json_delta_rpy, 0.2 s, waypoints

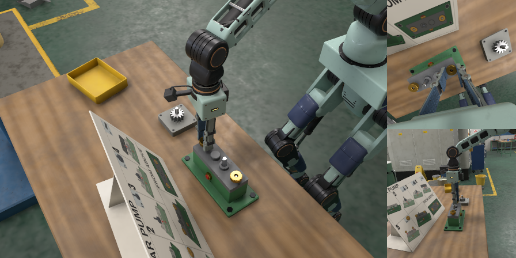R 629 72 105, 0 -1 -100, -7 -100 1, 28. Camera 926 619 840, -29 -60 -75, -89 45 -1

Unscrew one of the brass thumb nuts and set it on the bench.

{"arm": {"position": {"x": 1.1, "y": -1.7, "z": -2.0}, "rotation": {"roll": -0.2, "pitch": 0.5, "yaw": 28.8}, "grip": 0.00}}
